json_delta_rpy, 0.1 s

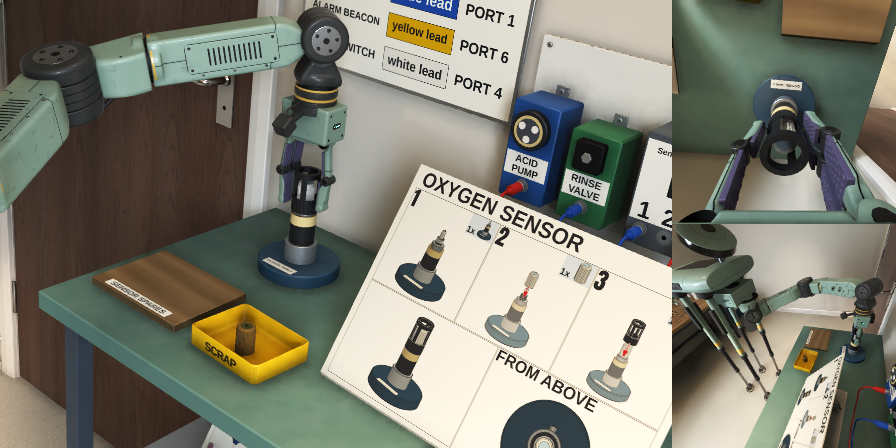R 826 -1 131, 0 0 -100, -9 100 0, 48. Base. Camera -187 -857 688, 72 56 -41, 65 -75 11

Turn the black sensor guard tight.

{"arm": {"position": {"x": -1.0, "y": -0.1, "z": 0.0}, "rotation": {"roll": 0.0, "pitch": 0.0, "yaw": 10.0}}}
